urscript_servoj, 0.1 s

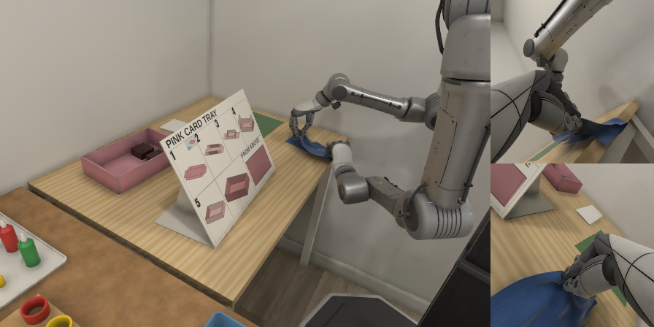R joints 12 16 -28 96 23 -61 -5, 580 -140 58, 0 0 -100, 80 60 0, 0, tips 17 43 135, 25 55 136, 7 55 135, -11 52 132. L joints -11 -2 -49 74 5 30 -14, 416 -135 52, 66 -57 -50, -38 32 -87, 0, tips 17 -41 135, 21 -55 136, 7 -53 136, -12 -52 131. Torso joints 941. Base. Camera -43 835 630, 57 -62 -54, -70 -71 7
servoj([0.2059, 0.2822, -0.4826, 1.6733, 0.4034, -1.0691, -0.0903]) # right
rq_move(255) # right
set_thumb([0.017, 0.043, 0.135]) # right
set_index([0.025, 0.055, 0.136]) # right
set_middle([0.007, 0.055, 0.135]) # right
set_ring([-0.011, 0.052, 0.132]) # right
servoj([-0.2003, -0.0265, -0.8478, 1.2894, 0.0924, 0.5305, -0.2374]) # left
rq_move(255) # left
set_thumb([0.017, -0.041, 0.135]) # left
set_index([0.021, -0.055, 0.136]) # left
set_middle([0.007, -0.053, 0.136]) # left
set_ring([-0.012, -0.052, 0.131]) # left
set_torso([0.941])
set_base([0.000, 0.000, 0.0000])

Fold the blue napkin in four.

servoj([0.2057, 0.2809, -0.4819, 1.6762, 0.3964, -1.0715, -0.0859]) # right
rq_move(254) # right
set_thumb([0.020, 0.066, 0.125]) # right
set_index([0.022, 0.041, 0.130]) # right
set_middle([0.006, 0.048, 0.132]) # right
set_ring([-0.011, 0.053, 0.132]) # right
servoj([-0.2020, -0.0285, -0.8479, 1.2948, 0.0900, 0.5266, -0.2379]) # left
set_thumb([0.020, -0.067, 0.125]) # left
set_index([0.021, -0.040, 0.130]) # left
set_middle([0.006, -0.044, 0.132]) # left
set_base([0.000, 0.000, 0.0001])
